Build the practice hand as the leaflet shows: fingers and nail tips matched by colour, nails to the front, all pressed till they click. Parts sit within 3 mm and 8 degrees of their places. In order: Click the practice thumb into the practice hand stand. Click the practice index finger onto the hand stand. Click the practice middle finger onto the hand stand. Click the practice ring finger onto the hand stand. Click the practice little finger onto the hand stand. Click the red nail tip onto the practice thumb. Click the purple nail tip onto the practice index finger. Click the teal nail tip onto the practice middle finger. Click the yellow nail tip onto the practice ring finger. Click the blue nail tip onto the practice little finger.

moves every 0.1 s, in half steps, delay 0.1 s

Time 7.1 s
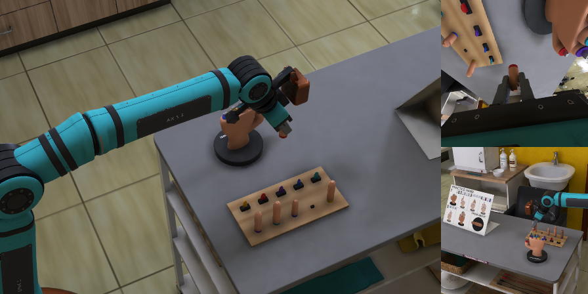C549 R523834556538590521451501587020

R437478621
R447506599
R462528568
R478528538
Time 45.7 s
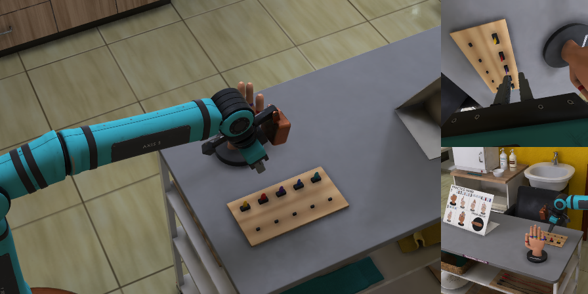C549 R511851527525596513457499590017

R515558465497502501500
hold
hold
hold
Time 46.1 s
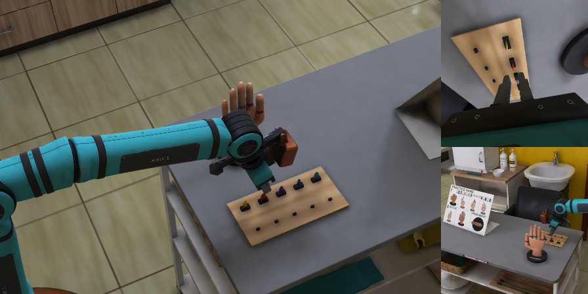C549 R513858522525596512458500591017

hold
hold
R498514499
R498530499
R498540499
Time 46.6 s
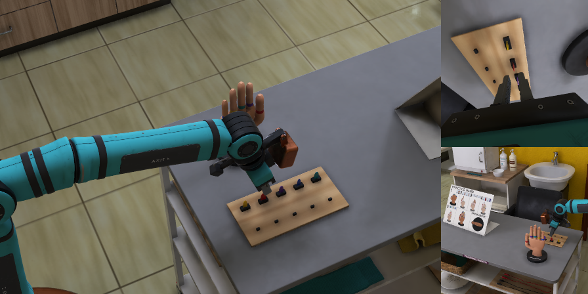C549 R513860522525596511458500591017

R498536499
R498524499
hold
hold
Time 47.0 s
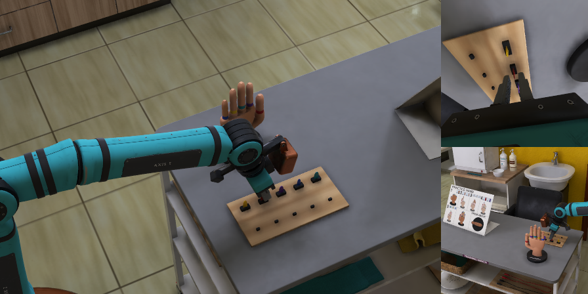C549 R513865522525596511458500591017

R498498499500500500483
hold
hold
hold
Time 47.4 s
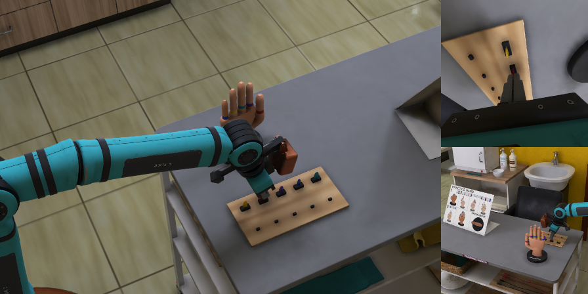C549 R513865523525596511458500591000

R498496499
R498486499
R498474499
R497448501
R499422506
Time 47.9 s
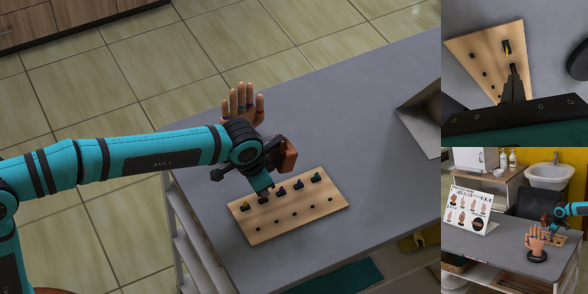C549 R513862523525596511458500591000

R499398522
R500384538500498500500
R502384563500496500500
R503392583500494500500
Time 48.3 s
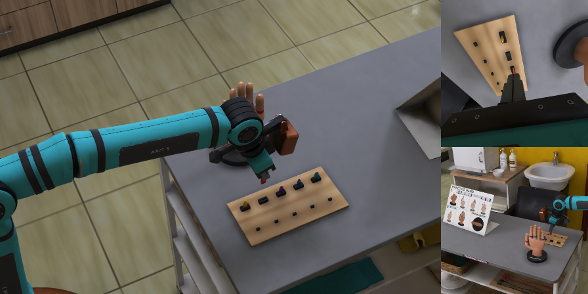C549 R513846528525596511457500590000

R503404601500492500500
R503414613502492501500
R504422618502492501500
R503426621502492501500
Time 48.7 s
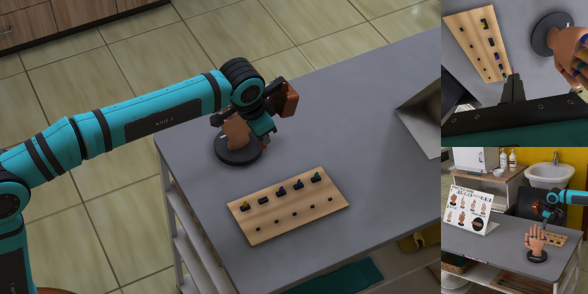C549 R514832544524596512454500589000

R501428623501492498500
R499434624501492498500
R491448628
R485468625
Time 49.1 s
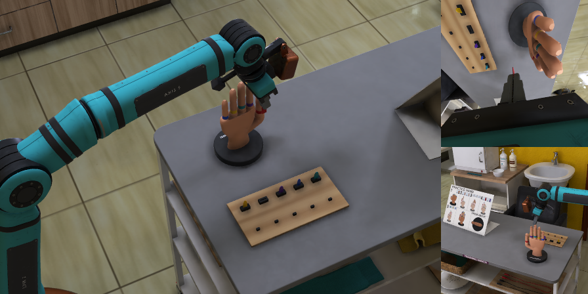C549 R514822564524596513450501587000

R480500602502498501500
R481524572
R487528539
hold
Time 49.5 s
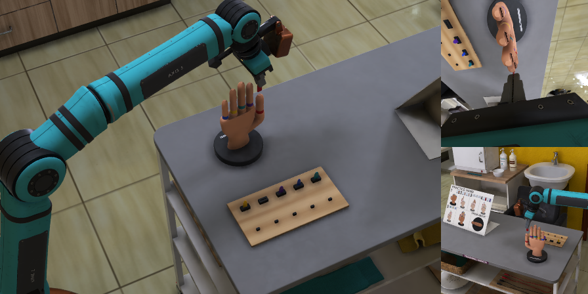C549 R512824578524596514449500586000

hold
hold
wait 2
R498500499
R498504499
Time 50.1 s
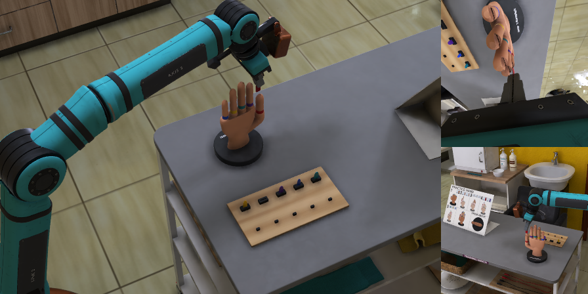C549 R511825579524596514449500586000

R498508499
R499512497
R499512497
R500512496
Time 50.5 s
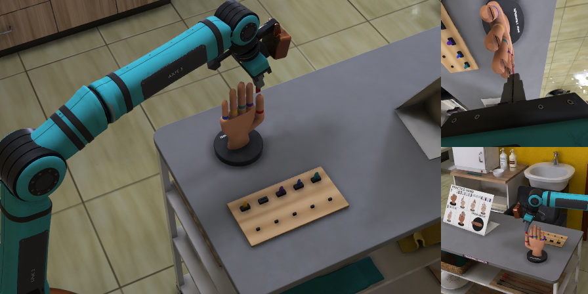C549 R511826579523596514449500586000

R500512496
R500512496
R499512497
R499512497
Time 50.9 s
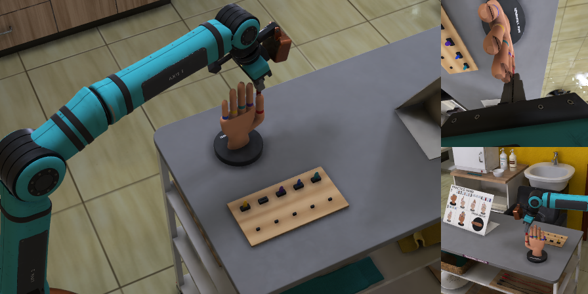C549 R512829578524596514449500586000

R498512499
R498516499
R498518499
hold
